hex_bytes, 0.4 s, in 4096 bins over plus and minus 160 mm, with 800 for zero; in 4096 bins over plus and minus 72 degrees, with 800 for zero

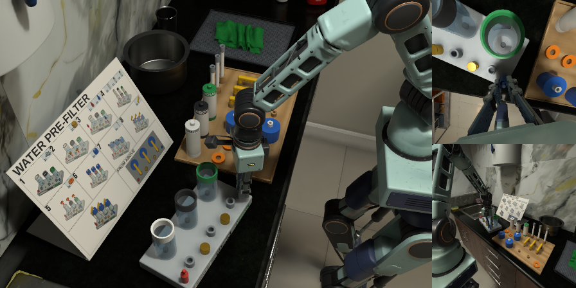R 70 1012 736, -1 100 0, -18 0 98, 16. Base. Camera 1082, 0 75 66, 100 0 0

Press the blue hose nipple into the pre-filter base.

800800800800800800C7A800800800
